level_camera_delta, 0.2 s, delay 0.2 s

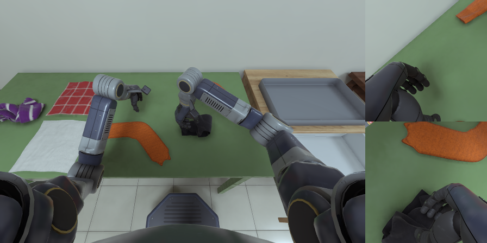R 46 543 353, 55 83 8, -82 55 -12, 28, tips 15 25 124, 21 68 126, 4 69 125, -13 69 121, -28 71 109. L -208 507 439, 0 100 -1, 0 -1 -100, 53, tips 15 -13 125, 21 -81 126, 4 -81 125, -13 -81 122, -27 -83 109. Base. Head 0 56. Camera 1411, 0 83 56, 100 0 0

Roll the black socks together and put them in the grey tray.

R506484501496500530501t500500500i500500500m500500500r500500500l500500500 L500500500500500500501t500500500i500500500m500500500r500500500l500500500 B500500500
